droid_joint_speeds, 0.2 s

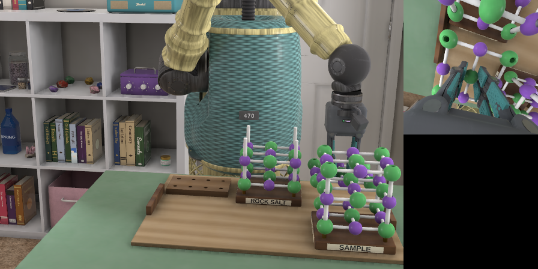R joints 143 -12 33 91 -14 -52 48, 707 169 90, 0 0 -100, -11 -99 0, 25. Torso joints 457. Camera 1872 -120 490, -96 -1 -27, -2 100 1

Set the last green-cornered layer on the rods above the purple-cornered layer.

[0.20, 0.12, 0.12, -0.14, 0.01, -0.37, -0.01, 0.99, 0.004]
